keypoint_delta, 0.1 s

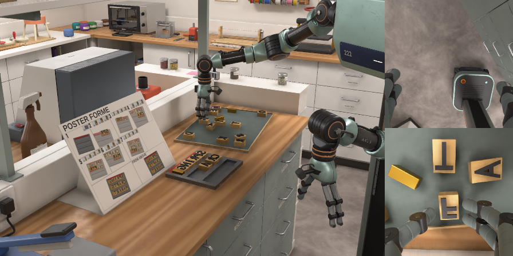R 55 709 2021, 1 100 0, -39 0 -92, 36, tips 0 -27 146, 12 26 147, -12 26 147. L 338 653 1109, 0 100 0, -41 0 91, 126, tips 0 75 145, 12 -74 147, -12 -74 147. Base. Camera 760, 0 36 93, 100 0 0

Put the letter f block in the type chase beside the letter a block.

R501516499501499505497500497t500499500i500500500m500500500 L500500500500500500500500500 B500500500
